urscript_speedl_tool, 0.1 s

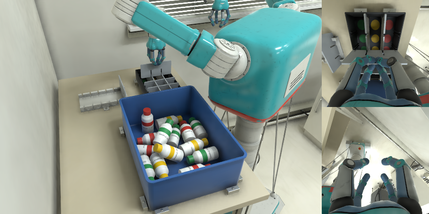R 299 473 1352, 3 100 0, 99 -3 16, 42, tips 0 -28 123, 27 0 123, 0 28 123, -28 0 123. L -26 557 1079, 0 100 -1, 45 1 89, 3, tips 0 8 123, 9 0 122, 0 -8 123, -8 0 122. Base. Camera 693, -1 60 80, 100 1 0

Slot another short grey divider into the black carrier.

speedl(in_tool([0.000, 0.000, 0.000, 0.00, 0.00, 0.00]), a=5) # right
rq_move(170) # right
set_thumb([0.000, 0.000, 0.000]) # right
set_index([0.000, 0.000, 0.000]) # right
set_middle([0.000, 0.000, 0.000]) # right
set_ring([0.000, 0.000, 0.000]) # right
speedl(in_tool([-0.004, -0.006, 0.061, 0.00, 0.00, 0.00]), a=5) # left
rq_move(255) # left
set_thumb([0.000, 0.000, 0.000]) # left
set_index([0.000, 0.000, 0.000]) # left
set_middle([0.000, 0.000, 0.000]) # left
set_ring([0.000, 0.000, 0.000]) # left
set_base([0.000, 0.000, 0.00])
